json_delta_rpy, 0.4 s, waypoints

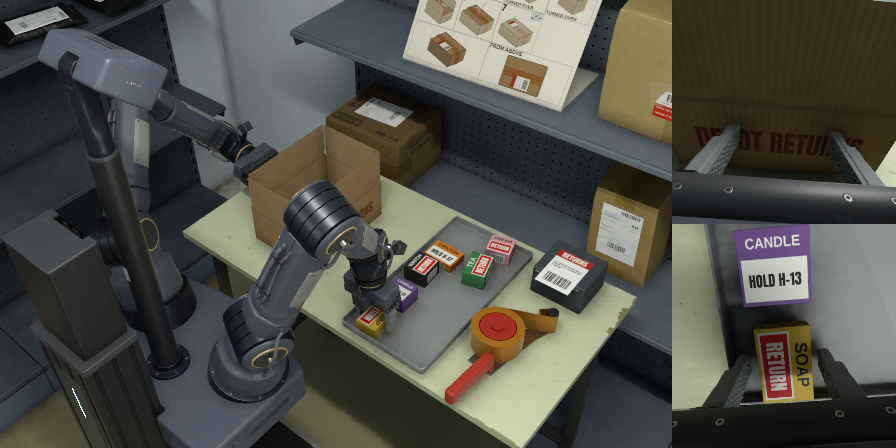R 323 -260 28, 10 0 -99, 1 -100 0, 69. L 487 165 77, 1 -97 -24, -100 -1 -1, 90. Base. Camera -490 -941 1218, 54 52 -66, 66 -75 -5

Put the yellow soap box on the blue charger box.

{"right": {"position": {"x": -0.1, "y": -0.8, "z": -0.3}, "grip": 0.40}, "left": {"position": {"x": -0.2, "y": -0.1, "z": 0.1}, "rotation": {"roll": -0.1, "pitch": -0.1, "yaw": 0.0}}, "base": {"forward": -0.1, "left": 0.1, "turn_left": 0.0}}
